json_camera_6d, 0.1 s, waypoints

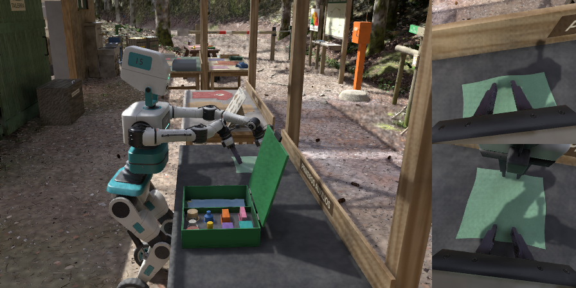R 141 99 2389, 46 83 31, 6 32 -94, 40. L 340 96 2400, 46 83 31, 6 32 -94, 40. Base. Camera 903, 1 -94 -33
{"right": {"position": [0.141, 0.099, 2.389], "rotation": [0.887, -0.450, -0.097, 0.061, 0.324, -0.944], "gripper": 0.040}, "left": {"position": [0.340, 0.096, 2.400], "rotation": [0.887, -0.452, -0.095, 0.064, 0.322, -0.945], "gripper": 0.040}, "base": [0.000, 0.000, 0.000]}

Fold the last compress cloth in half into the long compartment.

{"right": {"position": [0.143, 0.104, 2.390], "rotation": [0.884, -0.459, -0.091, 0.072, 0.325, -0.943], "gripper": 0.040}, "left": {"position": [0.342, 0.100, 2.401], "rotation": [0.884, -0.459, -0.093, 0.072, 0.329, -0.941], "gripper": 0.040}, "base": [0.000, 0.000, 0.001]}
